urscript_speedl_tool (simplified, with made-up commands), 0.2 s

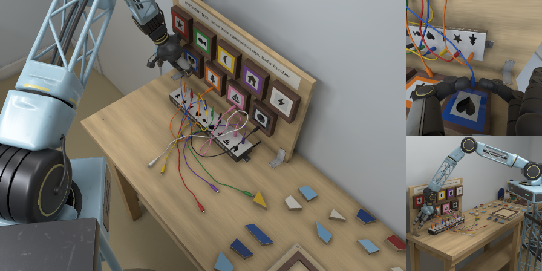R -76 1034 1091, 39 92 5, -62 22 75, 17, tips 0 -21 158, 30 123 159, 0 19 160, -30 124 157. Base. Camera 1156, 0 80 60, 100 0 0

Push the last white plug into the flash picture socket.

speedl(in_tool([0.065, -0.017, -0.159, 0.02, 0.05, 0.18]), a=5)
rq_move(226)
set_thumb([0.000, 0.000, 0.000])
set_index([0.000, 0.000, 0.000])
set_middle([0.000, 0.000, 0.000])
set_ring([0.000, 0.003, -0.007])
set_base([0.000, 0.000, 0.00])
